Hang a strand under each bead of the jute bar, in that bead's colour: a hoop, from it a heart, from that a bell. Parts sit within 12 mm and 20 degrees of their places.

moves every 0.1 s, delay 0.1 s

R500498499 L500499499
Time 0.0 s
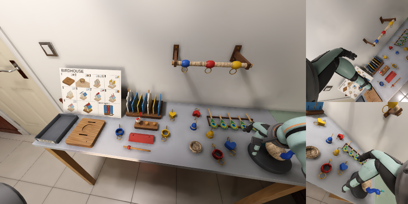C541 R587603309500600500529500596081t513490603i518589604m503590605e608607237 L478491323500600500471500404080t513510603i518411604m503411605e415494288 E517535

B500500504
B500500513
L499498498 B501500526
B501500538
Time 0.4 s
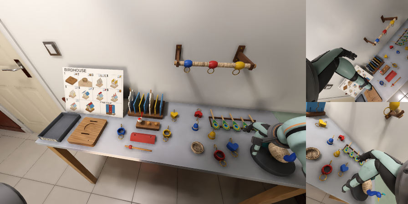C541 R587603309500600500529500596081t513490603i518589604m503590605e608607238 L478491323500600500471500404080t513510603i518411604m503411605e415494288 E517535

B501500549
L498499499 B502500559
B502499566
R499499499 B502499571
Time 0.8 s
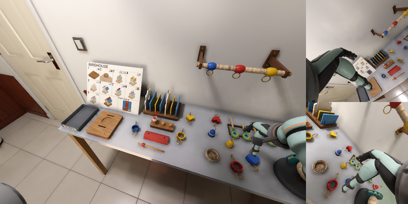C541 R587603309500600500529500596081t513490603i518589604m503590605e609607235 L478491323500600500471500404080t513510603i518411604m503411605e417494290 E517535

B502500574
B502500575
B502500572
B502500567
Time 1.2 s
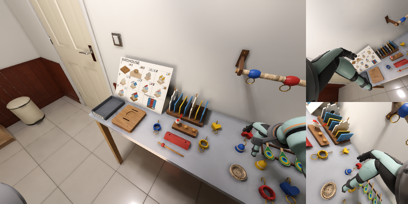C541 R587603309500600500529500596081t513490603i518589604m503590605e609607234 L478491323500600500471500404080t513510603i518411604m503411605e417494290 E517535

B502500561
B501500553
B501500542
B501500530
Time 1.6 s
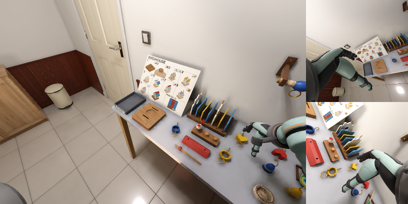C541 R587603309500600500529500596081t513490603i518589604m503590605e609607235 L478491323500600500471500404080t513510603i518411604m503411605e417494289 E517535

B501500517
hold
hold
hold
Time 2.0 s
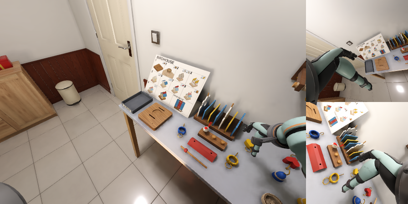C541 R587603309500600500529500596081t513490603i518589604m503590605e609607237 L478491323500600500471500404080t513510603i518411604m503411605e416494288 E517535

hold
hold
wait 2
E495500
E476498
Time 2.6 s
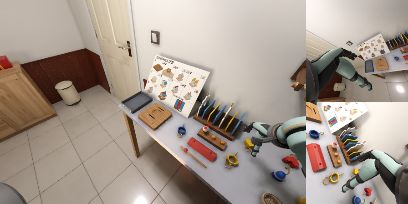C541 R587603309500600500529500596081t513490603i518589604m503590605e608607237 L478491323500600500471500404080t513510603i518411604m503411605e415494288 E517535

E446496
E413494
E385492
E368491
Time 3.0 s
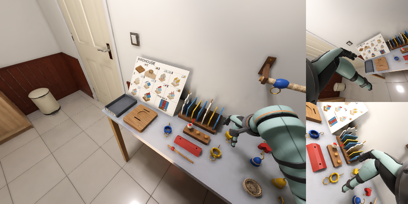C541 R575603320500600500515500599081t513490603i518589604m503590605e606607252 L465491319500600500484500401080t513510603i518411604m503411605e408494276 E509534

E363490
E373491
E396492
E429495
